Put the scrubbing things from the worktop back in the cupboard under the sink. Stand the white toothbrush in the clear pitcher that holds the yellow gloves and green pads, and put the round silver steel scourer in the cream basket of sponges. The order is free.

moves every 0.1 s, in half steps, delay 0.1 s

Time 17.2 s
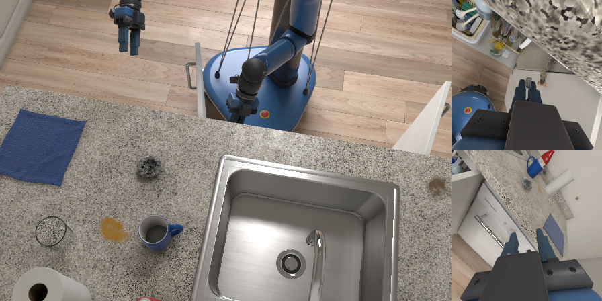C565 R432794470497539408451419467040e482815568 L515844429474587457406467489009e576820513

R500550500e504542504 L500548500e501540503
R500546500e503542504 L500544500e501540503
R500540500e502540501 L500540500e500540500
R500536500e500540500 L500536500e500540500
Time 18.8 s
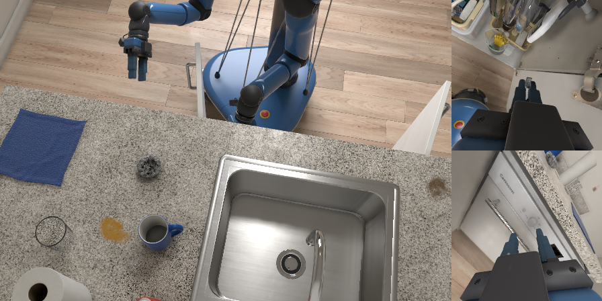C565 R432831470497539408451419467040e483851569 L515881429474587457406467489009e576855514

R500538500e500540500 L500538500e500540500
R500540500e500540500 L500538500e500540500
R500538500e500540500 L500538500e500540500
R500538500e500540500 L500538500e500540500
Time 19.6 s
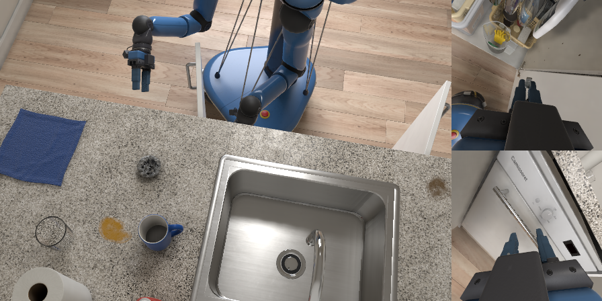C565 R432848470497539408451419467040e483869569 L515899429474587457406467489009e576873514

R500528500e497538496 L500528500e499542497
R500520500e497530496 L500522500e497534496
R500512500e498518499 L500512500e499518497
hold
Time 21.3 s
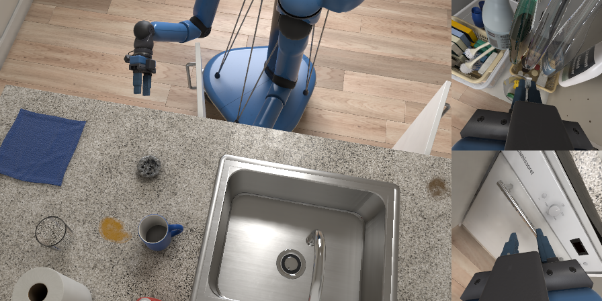C565 R432854470497539408451419467040e482877568 L537921389503569428400497493009e568883505

L510610476502502496500
L503616486506500501500
L500614487508500502500
L501612489509500500500
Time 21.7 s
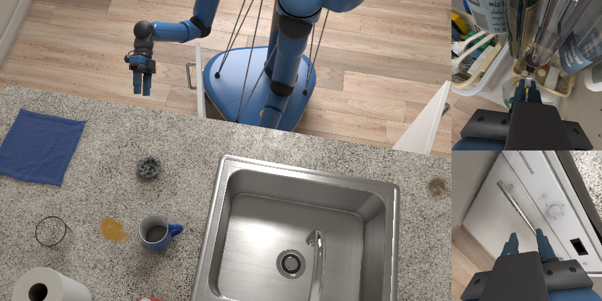C565 R432854470497539408451419467040e482877568 L539946383505570429400500493009e565883498

L500594491506500501500
L499576493506500501500
L501564494506500501500
L501556494
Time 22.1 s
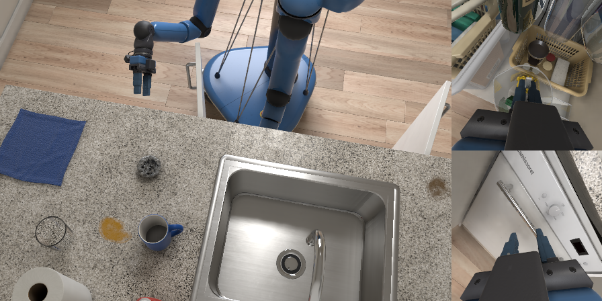C565 R432854470497539408451419467040e482877568 L539965381505574433400500493009e561882487

L500544496504500500500
L499532497504500500522
L500516500
hold
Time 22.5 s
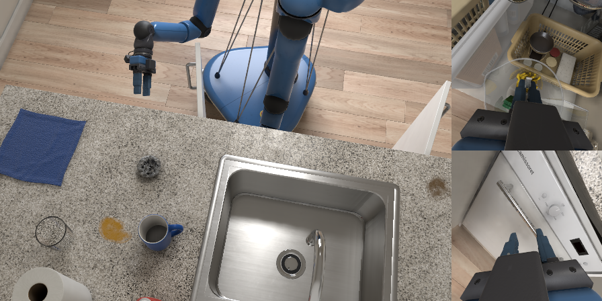C565 R432854470497539408451419467040e482877568 L539974380504576435400500493009e557880478

hold
hold
hold
L500500500
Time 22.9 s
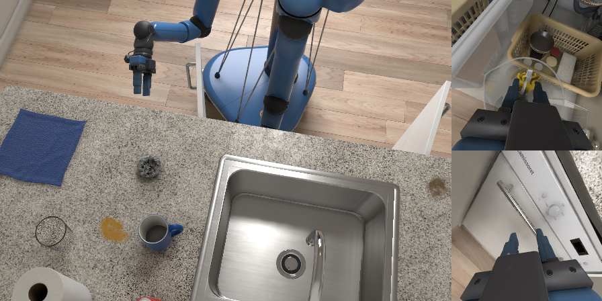C565 R432854470497539408451419467040e482877568 L539974380504576435400500493031e557880477

hold
hold
hold
hold
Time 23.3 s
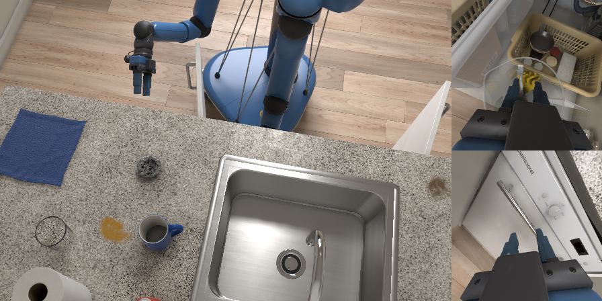C565 R432854470497539408451419467040e482877568 L539975380504576435400500493031e557880477

L500484504
L499466511
L498448521
L498430530
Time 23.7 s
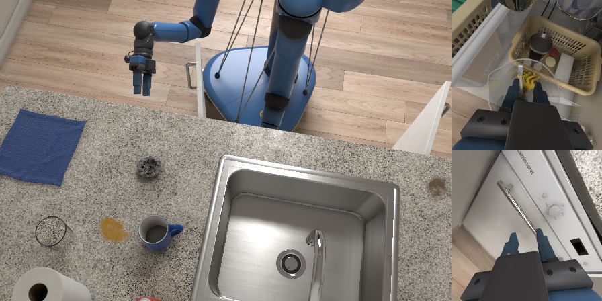C565 R432854470497539408451419467040e482877568 L539969382504576435400500493031e559881481

L498416539
L497408546
L496410547
L497418546
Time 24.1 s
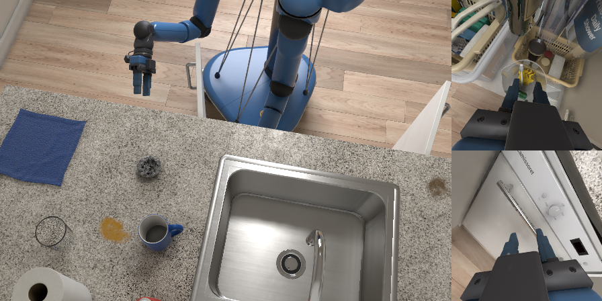C565 R432854470497539408451419467040e482877568 L538951391504576435400500494031e565883498

L498438535
L499460524
L500480513
hold
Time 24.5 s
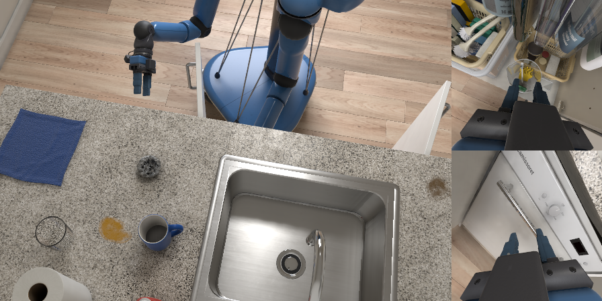C565 R432854470497539408451419467040e482877568 L537939398504576435400500494031e569883507

hold
hold
R500496500 L500496500
R500488500e502488501 L500486500e500488500
R502474501e504474502 L500474500e500474500
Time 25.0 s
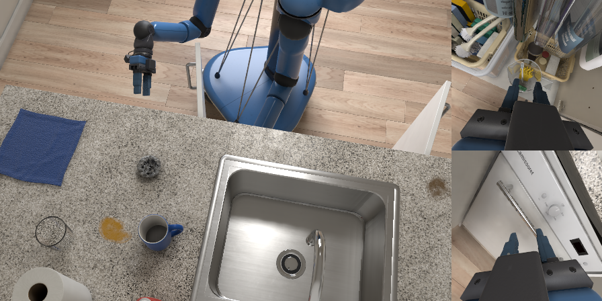C565 R432854470497539408451419467040e482877568 L538938398504576435400500493031e569883508

R502462501e502464501 L500464500e500462500
R500454500e498458499 L500454500e502460501
R500448500e496456496 L500446500e501458503
R499452502e498458499 L500452500e502458501
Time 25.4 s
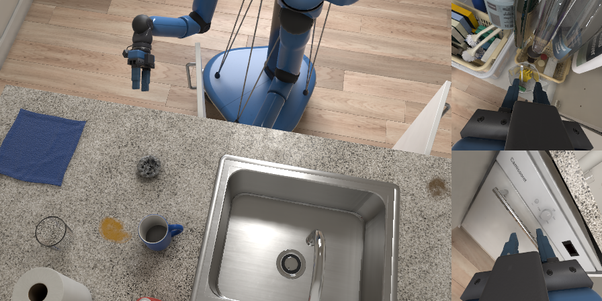C565 R432845470497539408451419467040e481870568 L538929398504575435400500493031e569876508

R500458500e500460500 L500460500e500458500
R500462500e502460501 L500462500e500460500
R500460500e502460501 L500460500e500460500
R500460500e502460501 L500458500e500460500
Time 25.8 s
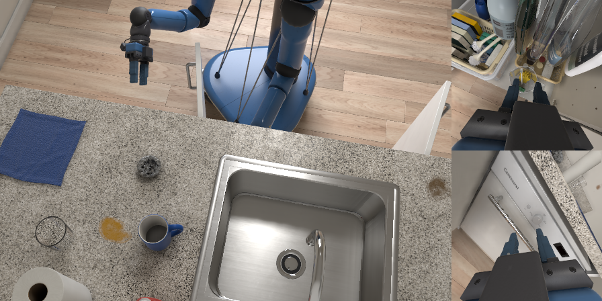C565 R432835470497539408451419467040e481861568 L538919398504576435400500493031e570866508

R500460500e502460501 L500460500e500460500
R500458500e502460501 L500460500e500460500
R500458500e502460501 L500458500e500460500
R500458500e502460501 L500458500e500460500
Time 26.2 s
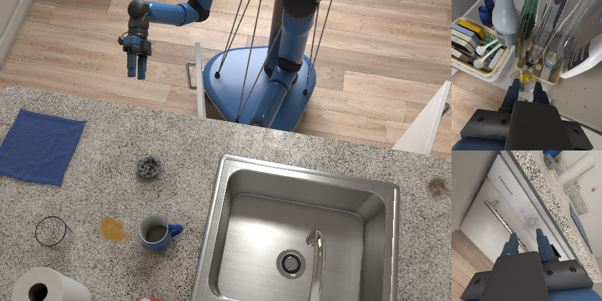C565 R432826470497539408451419467040e481852568 L537910398504576435400500493031e570857508

R500460500e502460501 L500460500e500460500
R500464500e503462504 L500464500e500460500
R500474500e508464506 L500474500e500460500
R502486501e506478505 L500486500e500476500
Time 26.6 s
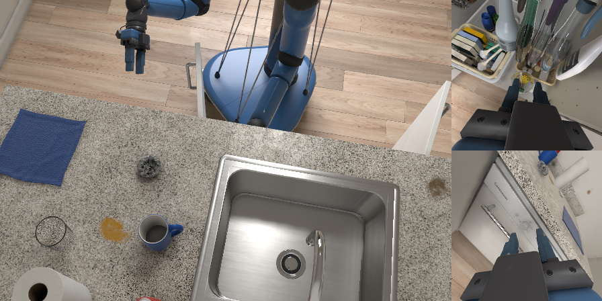C565 R432818470497539408451419467040e481843568 L537902398504576435400500493031e570848508

hold
R500500500
hold
hold
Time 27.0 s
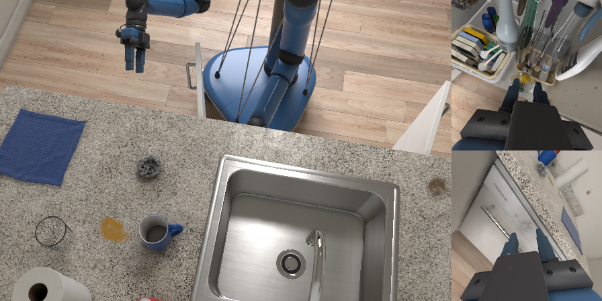C565 R432817470497539408451419467040e482840568 L537901398504576435400500493031e569845508

L501494503500500500518
L498474517502500496500
L492448534504500491500
L486420547504502487500
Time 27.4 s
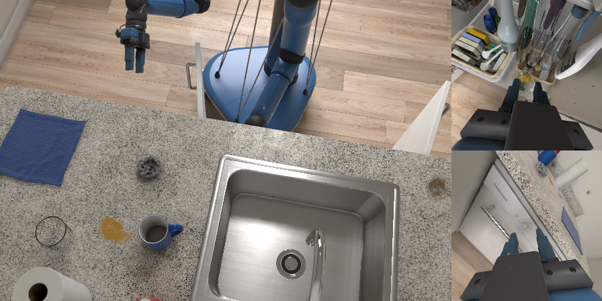C565 R432817470497539408451419467040e482840568 L537897401506576436400502493031e570845509

L482400554504504484500
L480390553501504480500
L480388548496506478500
L476386544490508479500
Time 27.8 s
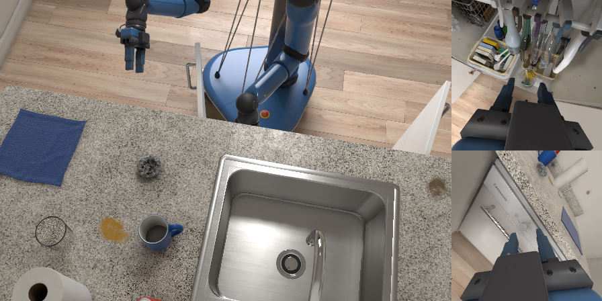C565 R432817470497539408451419467040e482840568 L533875412514575436401515496049e574845511

L471386544487508482500
L468384542483508485500
L464384540482506487500
L459386538480506490500
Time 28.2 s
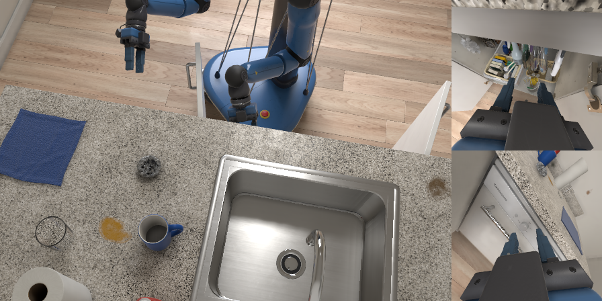C565 R432817470497539408451419467040e482840568 L527850422519566427404528500049e575845508

L454388539479508494500
L447388539479508498500
L439390537479510501540
L428396529484512505540
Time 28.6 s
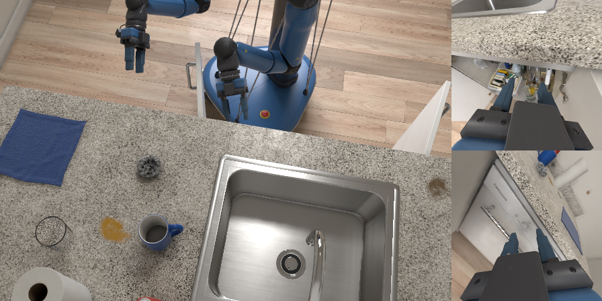C565 R432817470497539408451419467040e482840568 L516826430516553417405531501049e567846501

L419404515490514511540
L411414491498518513539
L405426466504522513500
L406440442507524513500
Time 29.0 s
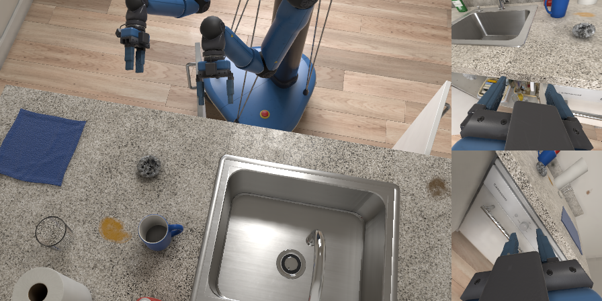C565 R432817470497539408451419467040e482840568 L498806432502550413403523512091e544843495

L409450428509526509500
L413460419511528505500
L416466413513530504500
L420474409519530503500
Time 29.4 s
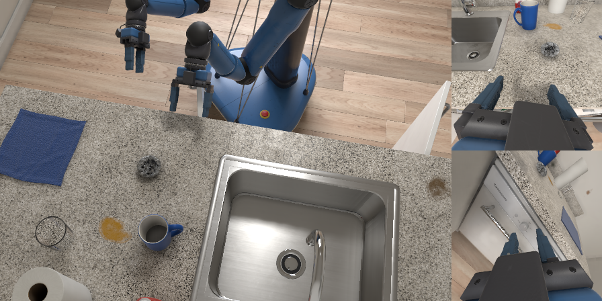C565 R432817470497539408451419467040e482840568 L478795415482556419407516532094e525834482

L424482406522530500500
L431492405528532498500
L439500412532534498500
L456504431530528499500
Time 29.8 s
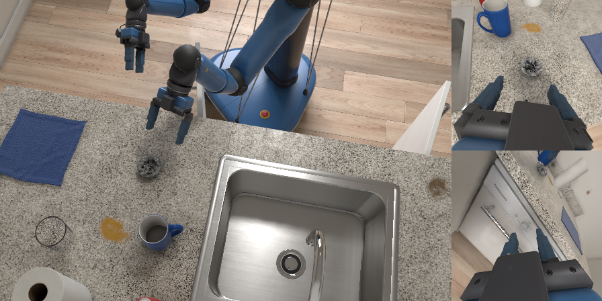C565 R432817470497539408451419467040e482840568 L461792395466570437417508555094e515820462

L472506453525520499500
L487506478513512500500
hold
hold
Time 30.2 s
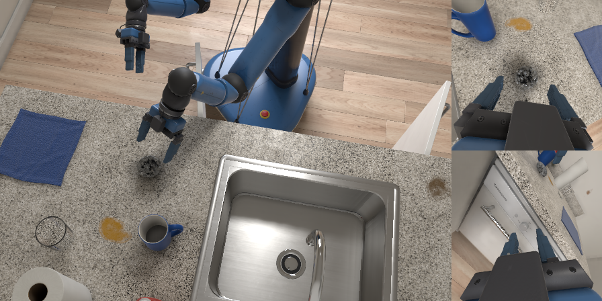C565 R432817470497539408451419467040e482840568 L456793386459578453424500565094e515810449

L500500500
L499504497
L490520488503500499500
L482540482
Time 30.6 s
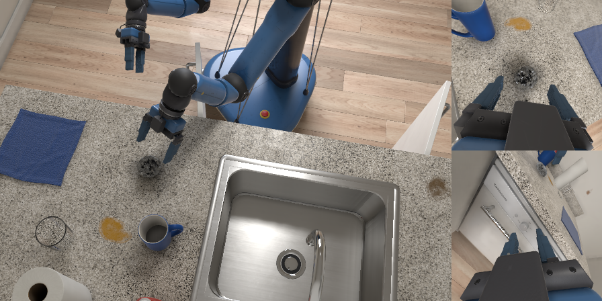C565 R432817470497539408451419467040e482840568 L456794386459578453424500566094e515810449

L478552478
L478554478
L481550479
L486542484
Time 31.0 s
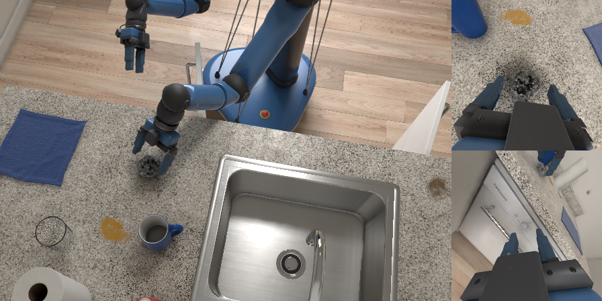C565 R432817470497539408451419467040e482840568 L451805381460579454424500566094e516812450

L493522492
hold
hold
L500498500500502500463
L500500500
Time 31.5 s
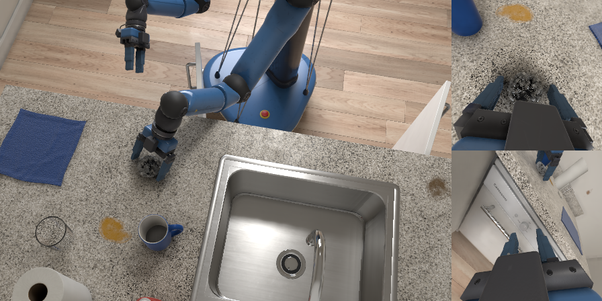C565 R432817470497539408451419467040e482840568 L449809379460579454424500566094e517813451

hold
hold
hold
hold
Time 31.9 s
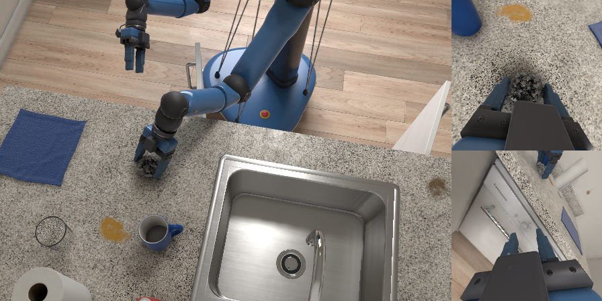C565 R432817470497539408451419467040e482840568 L449810379459579454425500566069e517813451

hold
hold
hold
L502470501500498500496
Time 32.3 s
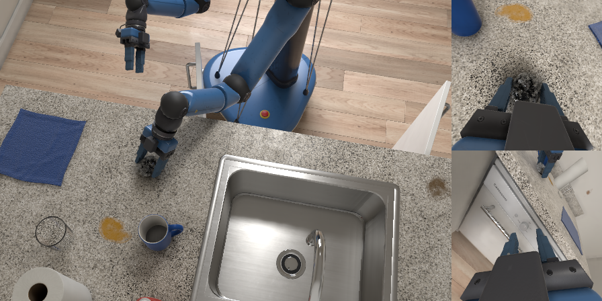C565 R432817470497539408451419467040e482840568 L449810379459579454425500566059e517813451

L503442508496496498500
L511436541479490492500
L522444576462484486500
L539458597459480484505
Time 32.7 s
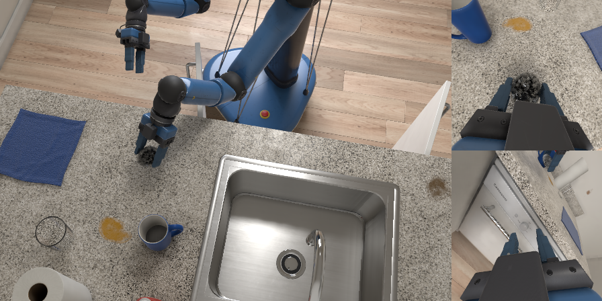C565 R432817470497539408451419467040e482840568 L451799385465575444422509562058e514812452

L554472603462476486500
L567484598467476490505
L576494594472476493500
L585504589479478494500
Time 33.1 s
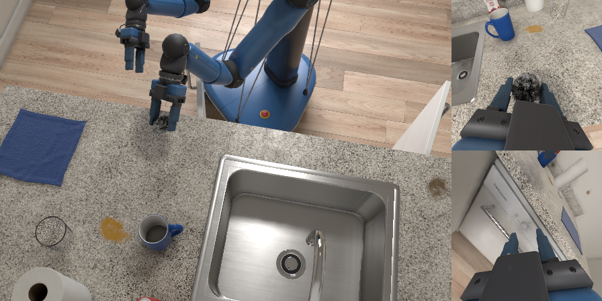C565 R432817470497539408451419467040e482840568 L463793407482559421415531543056e513823472

L590512585483478494505
L594522580487478494500
L598532573488480492500
L598546563492484489500
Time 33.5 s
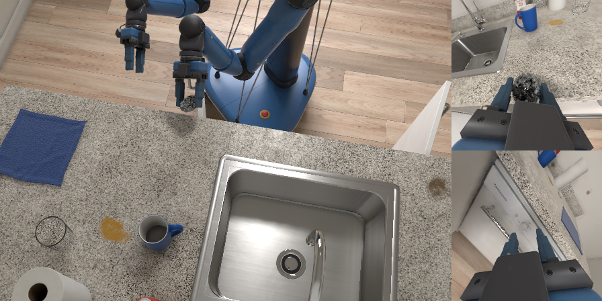C565 R432817470497539408451419467040e482840568 L483796425497549413411538525055e523834487

L598558554496486487500
L597570539499488484500
L596580523504490479500
L591588505510490476500
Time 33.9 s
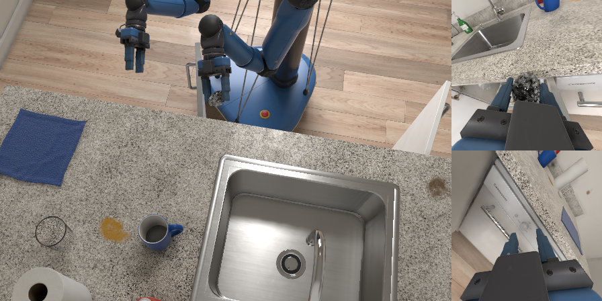C565 R432817470497539408451419467040e482840568 L504810435510546412414548516055e545843496

L588592490514490476500
L584594479519492476500
L580594473524492479500
L580592469526490484500
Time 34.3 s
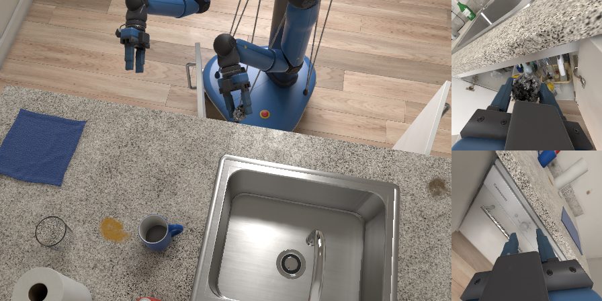C565 R432817470497539408451419467040e482840568 L523830432524553419423561517055e568846501

L581590467529488487500
L581588467530486493500
L582584465531486500500
L583582463530486506500
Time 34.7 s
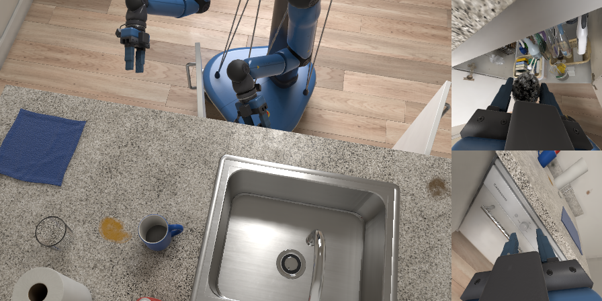C565 R432817470497539408451419467040e482840568 L541850425536567435426563524055e576845508

L581582462529486510500
L581582462526488515500
L580578460522488522500
L580576457516490526500
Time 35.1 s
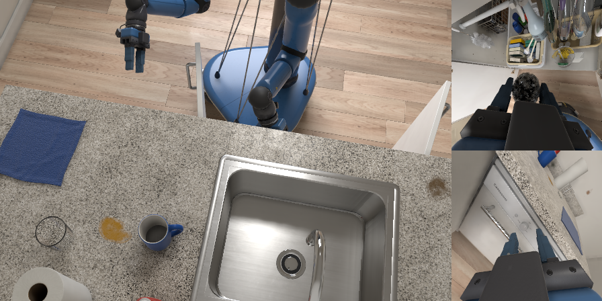C565 R432817470497539408451419467040e482840568 L560869417534583455418549528055e572845512

L579574454511492528500
L580570451505492530500
L581566449500492531500
L582564447491494531500
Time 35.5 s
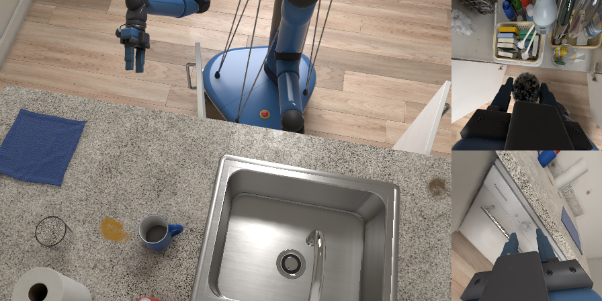C565 R432817470497539408451419467040e482840568 L577886407517592464407527525055e566845508

L586560444484494532500
L584556444480494530500
L578550447479494525500
L563538458481494520500
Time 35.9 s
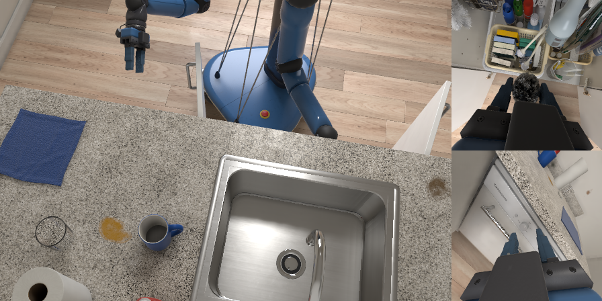C565 R432817470497539408451419467040e482840568 L595900396497589455402506519055e567846498

L546526470485494513500
L524512483491496504500
hold
L501498498500500500500
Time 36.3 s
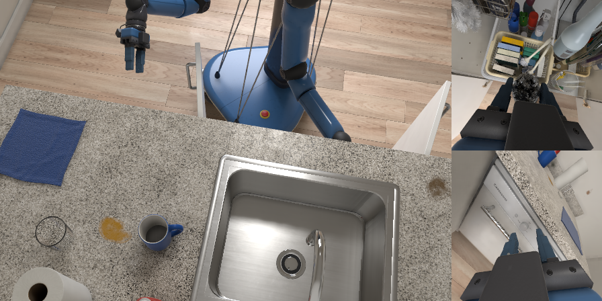C565 R432817470497539408451419467040e482840568 L603905391492584447401500515055e570845492

hold
L500500500
R500508500e500510500 L500508500e500510500
R500522500e500524500 L500522500e500524500
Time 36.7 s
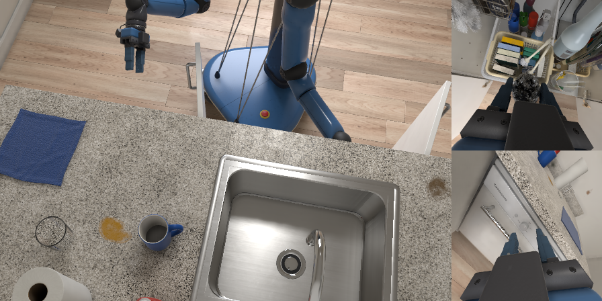C565 R432817470497539408451419467040e482840568 L603905390492584447401500515055e570845492

R500538500e502538501 L500538500e500536500
R500548500e504544504 L500548500e500540500
R500550500e504544504 L500550500e500542500
R500546500e503542504 L500544500e500540500
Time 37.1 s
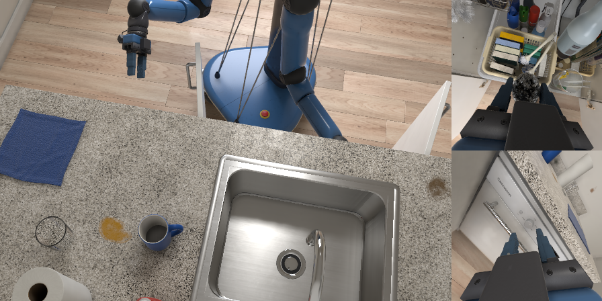C565 R432826470497539408451419467040e482847569 L603914390491584447401500515055e571852492

R500540500e502540501 L500538500e500540500
R500536500e500540500 L500536500e500540500
R500538500e500540500 L500538500e500540500
R500534500e498540499 L500534500e499540502
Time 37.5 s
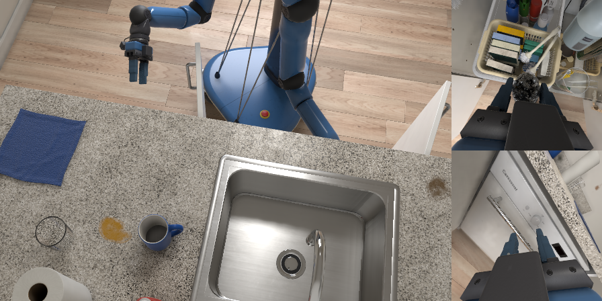C565 R432835470497539408451419467040e483856569 L603923390492584447401500515055e571861491

R500522500e496534496 L500520500e499536502
hold
hold
hold
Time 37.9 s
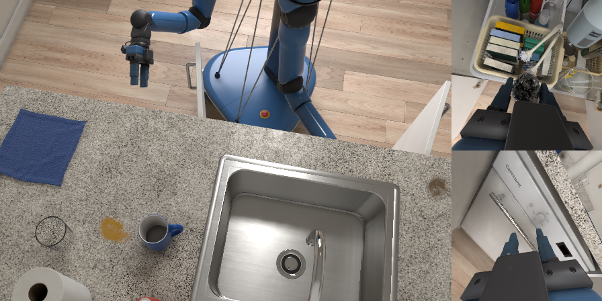C565 R432839470497539408451419467040e482863568 L603927390492584447401500515055e570868492

hold
hold
L497506474
L494516445498502499500
L491536428498504499500
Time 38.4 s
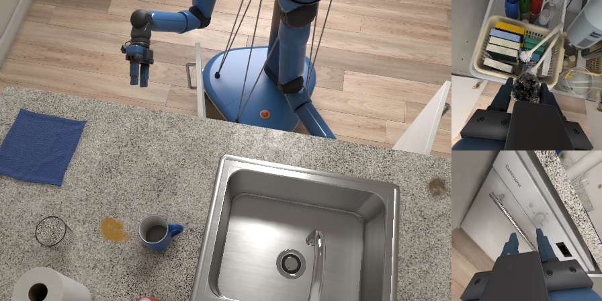C565 R432839470497539408451419467040e482862568 L603928388491584447401500515055e571867490

L489558428
L492576449
L496584473
L497574487
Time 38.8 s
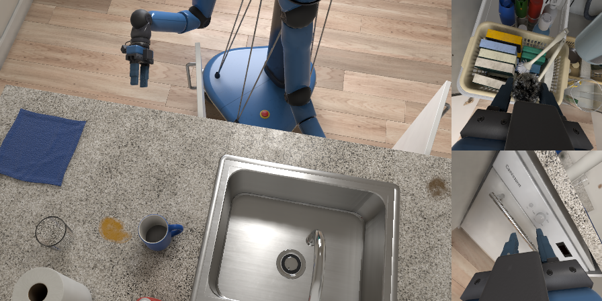C565 R432839470497539408451419467040e482862568 L601940374491584446402500517055e577864475

L498556490
L498540495
L499528497500500500523
L500514500
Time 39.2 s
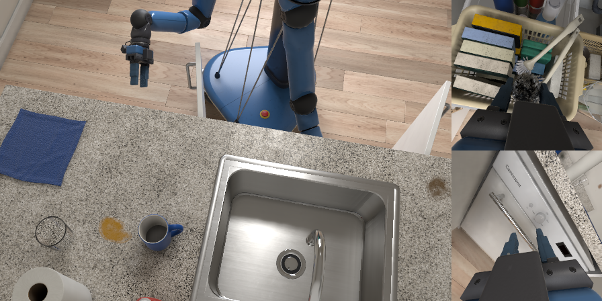C565 R432839470497539408451419467040e482862568 L600953372491584446401500517055e580860465

hold
hold
L500500500
hold
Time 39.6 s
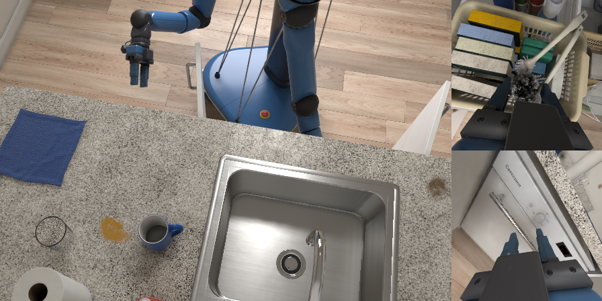C565 R432839470497539408451419467040e482862568 L600955371491584446401500517071e581859463

hold
hold
L501484503
L503466508502502501500
